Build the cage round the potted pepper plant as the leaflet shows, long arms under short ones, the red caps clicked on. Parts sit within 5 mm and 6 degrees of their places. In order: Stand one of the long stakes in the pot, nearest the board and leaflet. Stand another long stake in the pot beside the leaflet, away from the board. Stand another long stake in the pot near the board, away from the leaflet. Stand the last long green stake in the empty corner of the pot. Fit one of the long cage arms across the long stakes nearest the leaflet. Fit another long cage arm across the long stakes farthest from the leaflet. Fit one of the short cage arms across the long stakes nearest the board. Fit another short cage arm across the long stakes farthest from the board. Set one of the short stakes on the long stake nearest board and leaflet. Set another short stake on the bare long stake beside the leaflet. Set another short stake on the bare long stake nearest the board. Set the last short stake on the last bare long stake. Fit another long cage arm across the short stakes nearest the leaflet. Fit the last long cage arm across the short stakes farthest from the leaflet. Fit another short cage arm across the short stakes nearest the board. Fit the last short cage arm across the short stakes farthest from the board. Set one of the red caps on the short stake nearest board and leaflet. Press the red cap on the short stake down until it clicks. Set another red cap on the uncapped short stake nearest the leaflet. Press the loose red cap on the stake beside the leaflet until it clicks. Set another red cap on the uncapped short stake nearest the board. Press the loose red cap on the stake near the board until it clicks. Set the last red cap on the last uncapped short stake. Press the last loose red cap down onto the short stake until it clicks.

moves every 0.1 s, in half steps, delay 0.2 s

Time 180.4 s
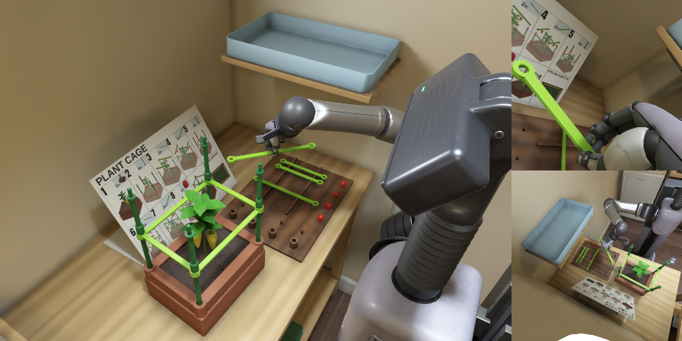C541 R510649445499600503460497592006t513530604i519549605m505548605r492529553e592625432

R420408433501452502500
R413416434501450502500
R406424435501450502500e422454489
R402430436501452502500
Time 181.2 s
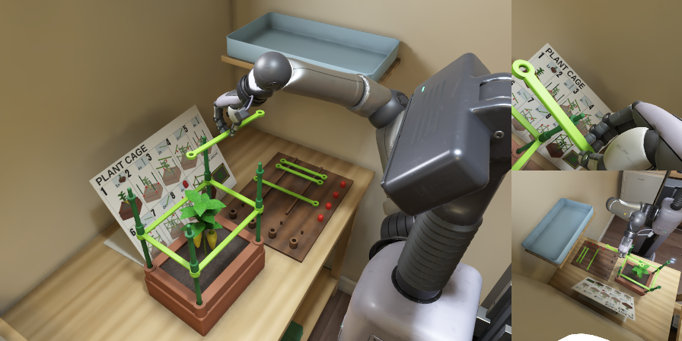C541 R481621424497600503418496558006t513530604i519549605m505548605r492529553e566607427

R397484437e401476451
R416508447
R440534461
R461550475
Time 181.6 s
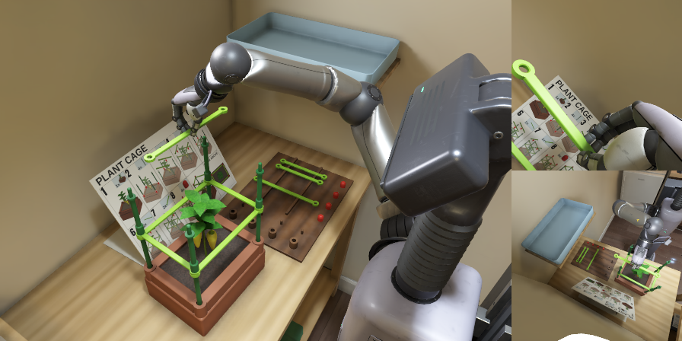C541 R462616414497600503416496555006t513530604i519549605m505548605r492529553e549602419

R479542486
R492524493
hold
hold
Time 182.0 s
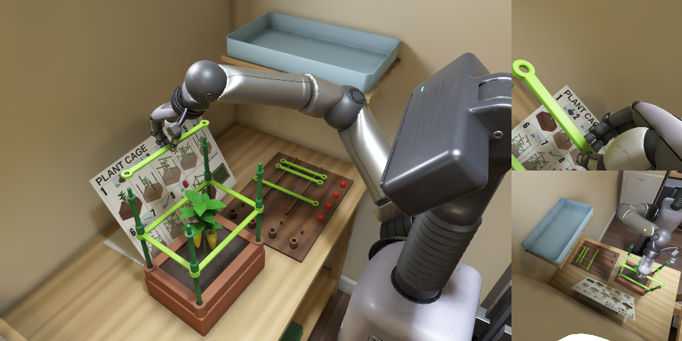C541 R456623410496600503417495555006t513530604i519549605m505548605r492529553e546603418

hold
hold
hold
R500516497
R499530496
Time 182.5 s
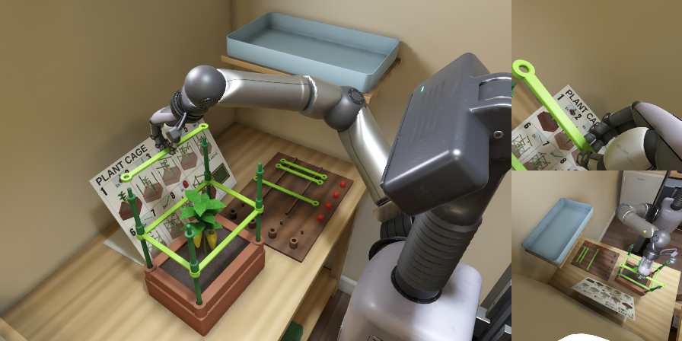C541 R456623410496600503417495555006t513530604i519549605m505548605r492529553e546603419

R500532497
R500522497
R500514497
R502510496
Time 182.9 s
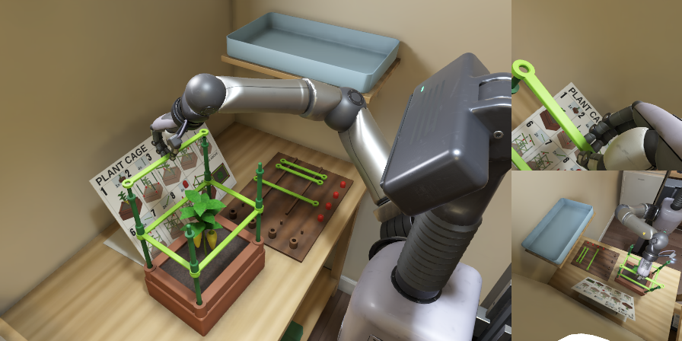C541 R455628410496600503417495555006t513530604i519549605m505548605r492529553e546605420

R500510497
R500510497
R500516497e498514507
R500522497
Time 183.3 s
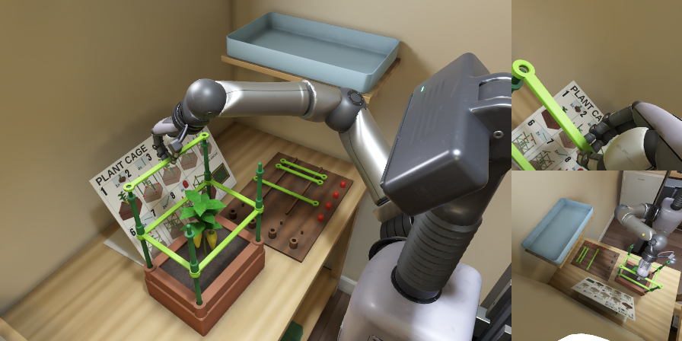C541 R455630410496600503417495555006t513530604i519549605m505548605r492529553e546605420

R500518497
hold
R500502497500498500500
hold
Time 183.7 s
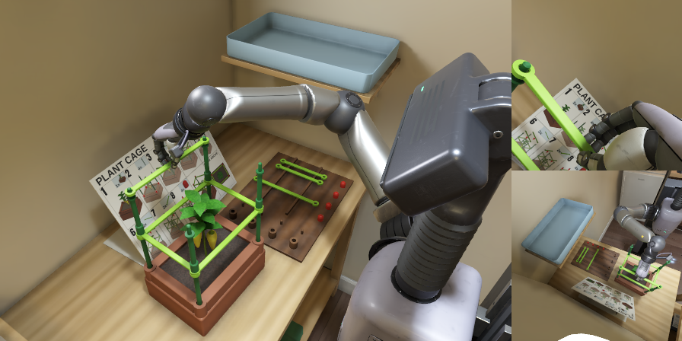C541 R455633410496600503417495555006t513530604i519549605m505548605r492529553e546607421

hold
hold
R500504497t501512496i499494498m500494498
R500508497t500501500i500499500m500499500
R500510497t500498500i500501500m500501500
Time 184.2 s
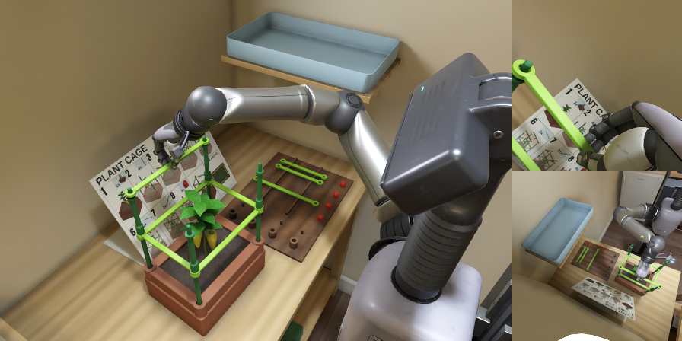C541 R455633410496600503416495554006t513530604i519549605m505548605r492529553e547607421

Rt500497500i500503500m500503500
R500498497
R500488497
R503462497t500499500m500502500r500501501
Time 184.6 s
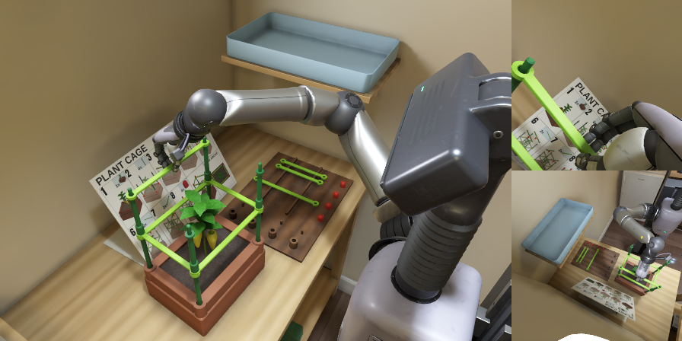C541 R455635410496600503416495554011t513527604i519551605m505550606r492529553e547608422

R506438501i501501500r500503502
R516428507r500504502
R528434516
R545450528r500502501e536494512
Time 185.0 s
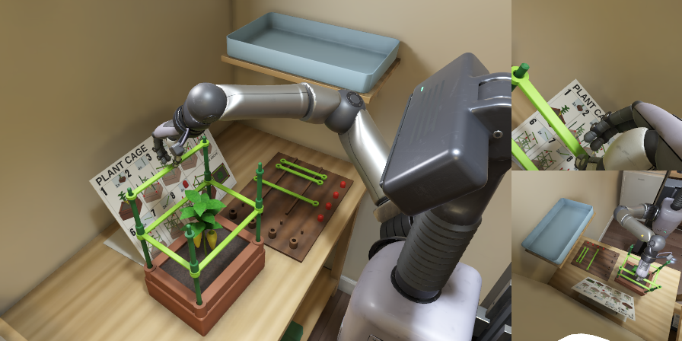C541 R456628410496600503416495554014t513526604i519553605m505553606r492531554e547605420

R561468541500502500500e551506525
R577490554500510500500e566516534
R588506560499518498500e577518535
R598524564499530498500e583526536
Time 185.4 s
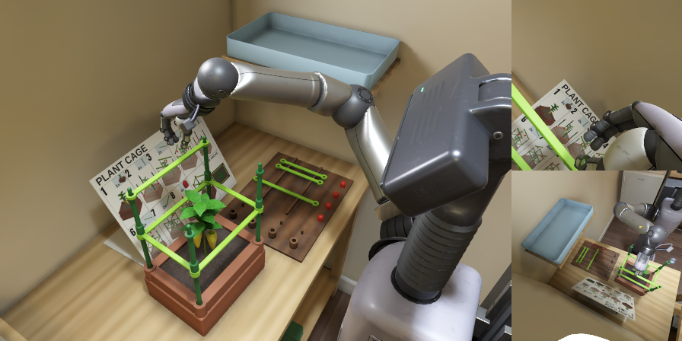C541 R462621414496600503416495554015t513526604i520553605m505553606r492533555e552604422

R601540565499538498500
R600558563499546498500
R596570561500548497500
R589580559500548497500
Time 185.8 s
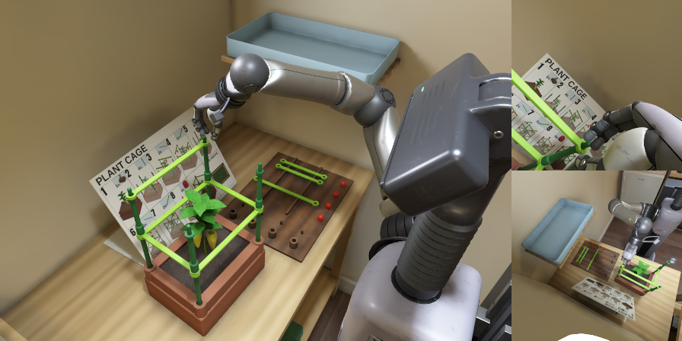C541 R480625426497600503427496568015t513526604i520553605m505553606r492533555e569609429

R584588556499548498500
R577596554499548498500
R573600555499548498500
R567602557499546498500
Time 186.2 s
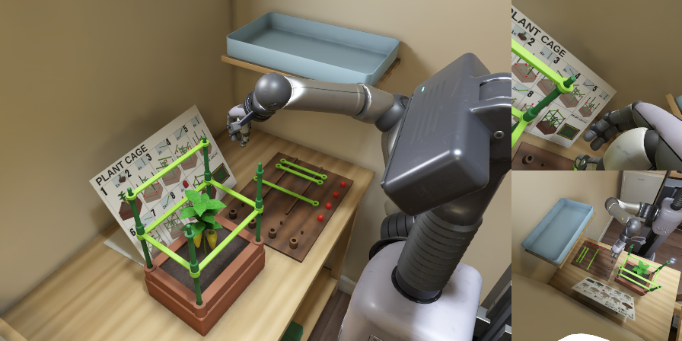C541 R494637435498600503446496584015t513526604i520553605m505553606r492533555e578615431

R563602559499546498500
R559602560499546498500e537550504
R556602563499546498500
R553602568500546500500
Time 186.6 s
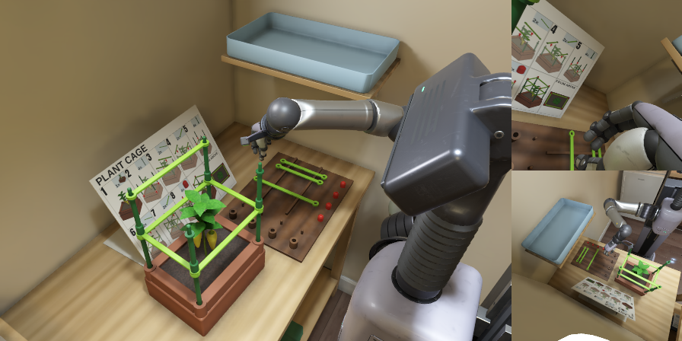C541 R507656446499600502474498597015t513526604i520553605m505553606r492533555e589625432

R549602571500548500500
R546602573500548500500
R543600576498548501500
R540602578498546501500
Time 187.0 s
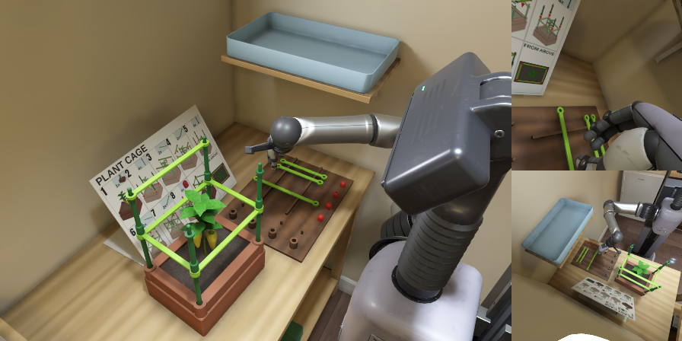C541 R516674458500600501501499600015t513526604i520553605m505553606r492533555e592631433

R537604578500546500500
R532608572500546500500
R527608565500546500500
R519602549500542500500e448524509
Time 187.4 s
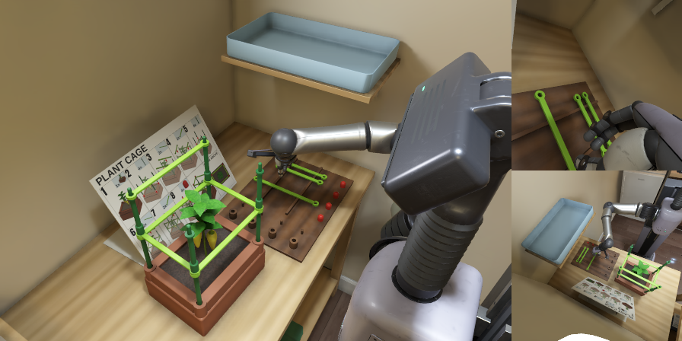C541 R522689469500600500525500597015t513526604i520553605m505553606r492533555e590633433

R512590534500536500500
R507560515
R502528506501512502500
hold
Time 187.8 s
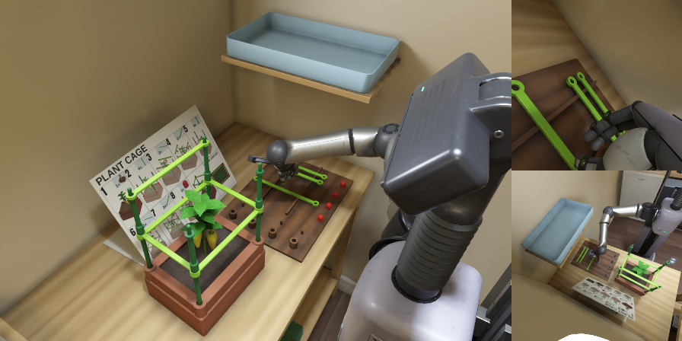C541 R526709479500600500550500587015t513526604i520553605m505553606r492533555e580637435

hold
R500498497
hold
R500506497499498498500
